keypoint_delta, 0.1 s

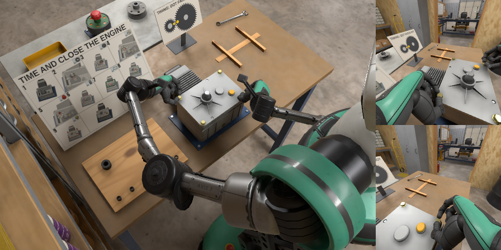R 199 919 660, -42 82 39, 68 0 74, 2, tips 20 34 107, 19 57 108, 7 45 63, -10 42 56, -22 41 51. L -25 920 640, 56 82 -12, -21 0 -98, 2, tips 18 -34 106, 19 -58 108, 6 -45 63, -10 -42 56, -22 -42 51. Base. Camera 1926, 0 87 50, 100 0 0

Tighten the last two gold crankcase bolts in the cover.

R493502493518501518515501508t500503498i501498498m500500500r500500500l501499500 L504501510493501483496501473t500498498i501503499m500501500r500499500l500500500 B500500500
